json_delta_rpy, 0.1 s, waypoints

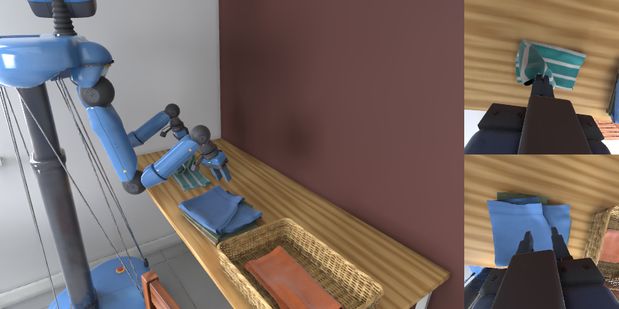R 491 -357 203, 42 0 -91, 38 -91 18, 39. L 501 106 161, 23 0 -97, -2 -100 -1, 3. Base. Camera -52 -1389 805, 45 80 -39, 87 -49 0

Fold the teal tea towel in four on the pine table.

{"right": {"position": {"x": 0.1, "y": -0.3, "z": -0.1}, "rotation": {"roll": -0.1, "pitch": 0.0, "yaw": 0.2}}, "left": {"position": {"x": 8.1, "y": -10.5, "z": -1.3}, "rotation": {"roll": 2.6, "pitch": 0.5, "yaw": -4.0}, "grip": 0.00}, "base": {"forward": -0.1, "left": 0.6, "turn_left": 0.0}}
